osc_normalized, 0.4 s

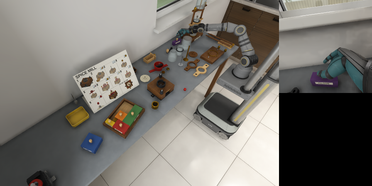R 702 146 942, 33 71 -62, 90 -43 0, 18, tips 12 18 105, 13 61 106, 6 36 62. Base. Camera -63 1415 1856, 45 -43 -79, -70 -71 -1

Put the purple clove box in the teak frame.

[-0.004, -0.001, -0.034, -0.006, 0.005, -0.003, 0.55, 0.000, 0.000, 0.000, 0.000, 0.000, 0.000, 0.000, 0.000, 0.000, 0.000, 0.000, 0.000]
